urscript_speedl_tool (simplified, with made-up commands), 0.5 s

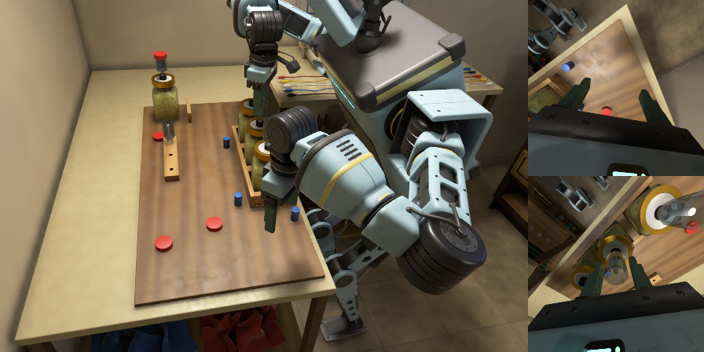R 18 511 906, -1 100 -1, -31 -1 -95, 44. L 69 574 569, 0 100 -1, -52 -1 -85, 86. Base. Camera 735, 3 64 77, 100 -5 0

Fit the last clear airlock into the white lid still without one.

right: speedl(in_tool([-0.076, 0.003, -0.093, 0.00, 0.00, 0.00]), a=5)
right: rq_move(153)
left: speedl(in_tool([0.000, 0.000, 0.000, 0.00, 0.00, 0.00]), a=5)
left: rq_move(55)
set_base([0.000, 0.000, 0.000])
